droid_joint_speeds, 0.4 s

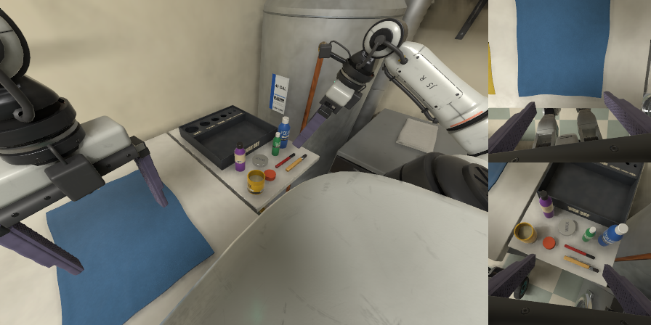R joints 114 123 -84 117 -85 97 -10, 267 -550 175, 37 4 -93, 10 -100 0, 128. L joints 111 3 -88 90 -69 92 -92, 368 -62 201, 0 0 -100, 0 -100 0, 128. Torso joints 365. Base. Head -52 43. Camera 122 -65 480, 46 -58 -68, -79 -62 0

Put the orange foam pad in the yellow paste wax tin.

[0.00, 0.00, 0.00, 0.00, 0.00, 0.00, 0.00, 0.00, 0.00, 0.00, 0.00, 0.00, 0.00, 0.00, 0.00, 0.00, 0.000, 0.000, 0.000, 0.374, 0.00, 0.00]
